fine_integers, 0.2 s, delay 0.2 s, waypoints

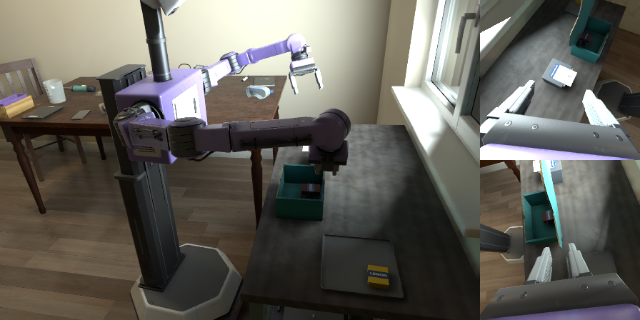R 637 -207 240, -6 57 -82, 100 10 -1, 34. L 505 370 290, 35 -52 -78, -90 -41 -13, 94. Base. Camera 705 -1115 746, -29 84 -46, 95 30 -6
63739,-20664,24031,-17685,-19485,-5469,3438,50485,37037,28987,22788,-15450,8918,9400,0,0,0

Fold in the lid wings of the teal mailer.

63678,-20598,23970,-17702,-19500,-5484,3438,55302,30810,26241,21193,-16477,8345,9400,-21,0,0
